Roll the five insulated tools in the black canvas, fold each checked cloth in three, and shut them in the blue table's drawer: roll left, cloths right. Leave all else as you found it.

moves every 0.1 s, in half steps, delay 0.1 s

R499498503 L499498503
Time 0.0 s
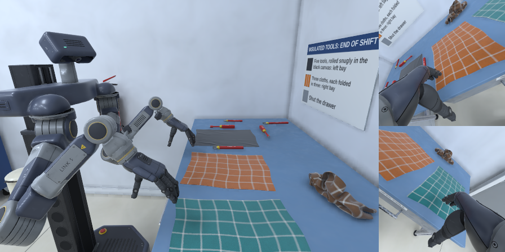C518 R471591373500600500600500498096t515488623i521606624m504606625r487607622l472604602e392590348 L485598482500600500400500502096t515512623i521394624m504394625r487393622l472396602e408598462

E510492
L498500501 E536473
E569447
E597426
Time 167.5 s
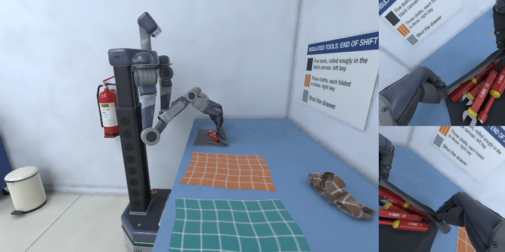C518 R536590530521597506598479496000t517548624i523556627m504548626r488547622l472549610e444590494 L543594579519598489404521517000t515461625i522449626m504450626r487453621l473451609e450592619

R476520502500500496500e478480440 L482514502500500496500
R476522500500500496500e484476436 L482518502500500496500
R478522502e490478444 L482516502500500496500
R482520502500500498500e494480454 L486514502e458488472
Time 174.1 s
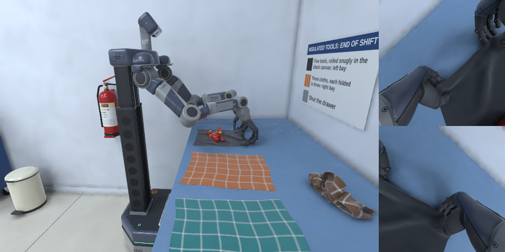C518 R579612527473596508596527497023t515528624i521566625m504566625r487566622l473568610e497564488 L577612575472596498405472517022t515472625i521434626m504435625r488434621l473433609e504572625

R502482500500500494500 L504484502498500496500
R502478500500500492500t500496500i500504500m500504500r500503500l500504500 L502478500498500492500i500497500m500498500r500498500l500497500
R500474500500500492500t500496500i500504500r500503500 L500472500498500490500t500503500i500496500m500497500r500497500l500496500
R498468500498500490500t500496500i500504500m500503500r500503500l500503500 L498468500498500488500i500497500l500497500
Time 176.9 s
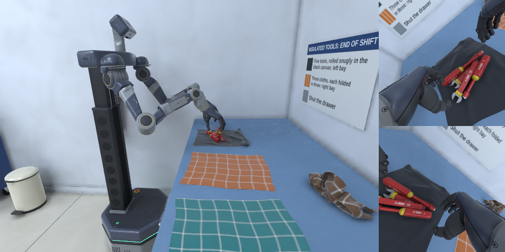C518 R532594527500600507600500495050t514514624i521579625m504580625r487579622l472581610e445571484 L530594578499600493402500518050t515486625i521421626m504420626r488420622l473418609e456579634

hold
hold
hold
hold
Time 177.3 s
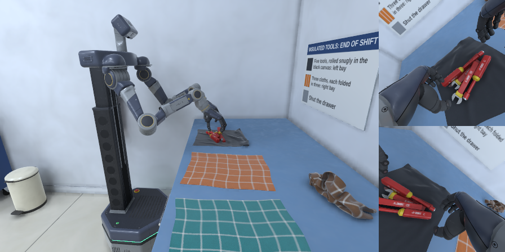C518 R533595527500600507600500495050t514514624i521579625m504580625r487579622l472581610e444571484 L532595577498600493402500518050t515486625i521421626m504420626r488420622l473418609e455579634

hold
hold
hold
hold
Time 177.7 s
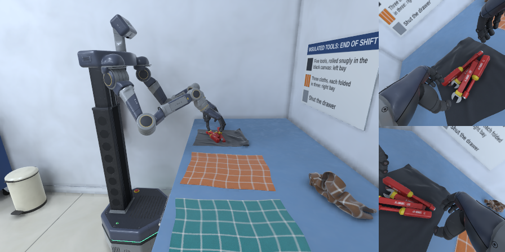C518 R532594527500600507600500495050t514514624i521579625m504580625r487579622l472581610e444571484 L531594578499600493402500518050t515486625i521421626m504420626r488420622l473418609e455579634

R492500502500500498500r500501500l500501499 L492500502i500499500r500499500l500499500
R484502504t501498500i500501500m500501500r500502500l500502499 L488502502500500498500t500502500i500497500m500498500r500498500l500498500
R478504506500500496500l500502500 L482506504500500496500r500498500l500498500
R472508506500500494500t500497500i500503500m500503500r500503500l500503500 L478508506500500494500t500503500i500497500m500497500r500497500l500497500
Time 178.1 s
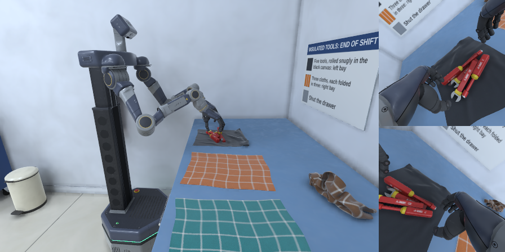C518 R531595528501600507600499495052t515513624i521580625m504580625r487581622l472583609e443572484 L530595578500600493402501518053t515487625i521419626m504419626r488419622l473417609e454580634

R464512508498500492500t500498500 L472510506498500492500t500503500r500497500
R458514510498500492500t500497500i500503500m500503500r500503500l500503500 L466512506498500492500t500504500i500496500m500496500r500496500l500497500
R458512512500500492500i500502500 L464514506500500492500r500497500l500497500
R458512512500500492500t500497500i500503500m500503500r500503500l500503500 L466514508500500492500t501504500i500496500m500496500r500496500l500496500
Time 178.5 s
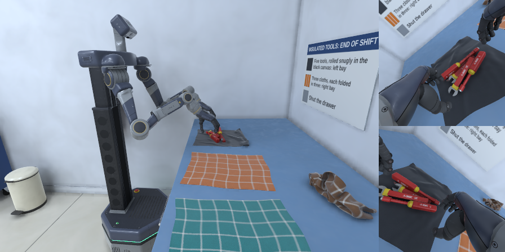C518 R523598530507600506600493495058t515510624i521583625m504583625r487584622l472587609e434578486 L524598579505600492402507518060t514491625i521416626m504415626r487415622l473413609e445585634

R458514510498500492500l501501500 L468514506500500492500l500498500
R458514510498500492500t500497500i500503500m500503500r500503500l500502500e446526517 L468514508500500492500t500504500i500496500m500496500r500496500l500498499
R458514510498498492500 L466512508500500492500l500498499
R456514511498498492500t500497500i500503500m500503500r501503500l500502499 L466512506500500492500t500505500i500496500m500496500r500496500l500496499
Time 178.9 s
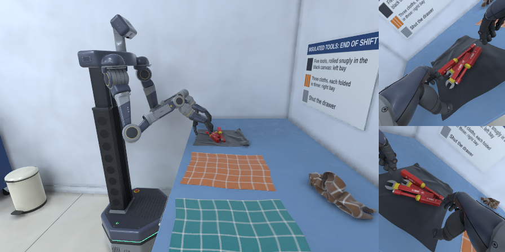C518 R515601532514599506599486496064t515507624i521586625m504587625r487587622l472590609e422585490 L517601581512599492403513518069t515495625i521411626m504411626r487411622l473410609e432590632

R456514513500500492500t500497500 L466514506500500492500
R458514512500500492500t500496500i500504500m500504500r500503500l500503499 L468514508500498494500t500504500i500496500m500496500r500496500l499494498
R466514508498500494500 L474510506500498494500
R476508506498500496500 L480506504
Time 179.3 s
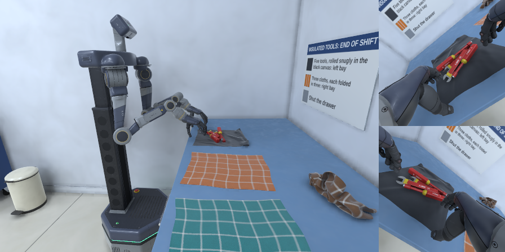C518 R506604534520598505598480496072t515503624i521590625m504590625r488590622l473590609e406591502 L510604582517598492403518517078t515500625i521407626m504407626r487406622l472405607e416592626

R484500508500500494500 L484506504500500496500
R486500506500500494500e450482669 L486506504
R478506504t500499500i500501500m500501500r500502500l500501499e456468651 L482506504498500496500t500502500i500498500m500498500r500498500l500498499
R470510506498500496500e457468591 L478508504498500494500
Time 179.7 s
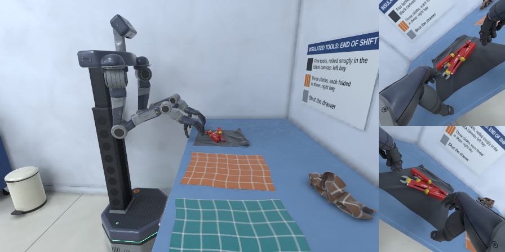C518 R503605536523597505597477496074t515503624i521591625m504591625r487591622l472593608e394590531 L507605583520598491404521517080t515501625i521406626m504406626r487405622l472404607e407592622

R470512506498500496500t500499500i500501500m500501500l500502499 L480508504r500498500
R478508502498500496500t500499500 L484506502500500496500
R488504500 L490504500
hold
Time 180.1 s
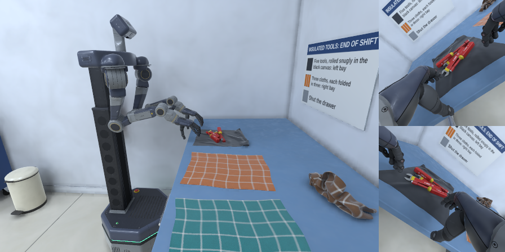C518 R498607536526596504596474497076t515501624i521592625m504592625r487593622l473591608e386585544 L504607584523597490405524517084t515503625i521404626m504404626r487403622l473404607e398590616

hold
hold
hold
Re500504488
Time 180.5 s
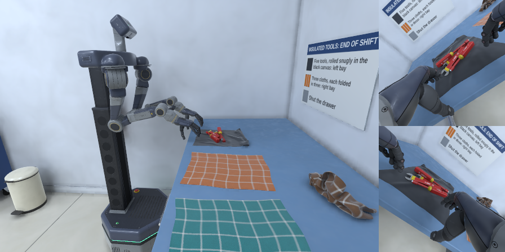C518 R497607537526596504596474497076t515501624i521592625m504592625r487593622l473591608e385585545 L504607584523597490405524517084t515503625i521404626m504404626r487403622l473404607e397590616

Re498512468
Re499516454
Re499516452
Re501512454
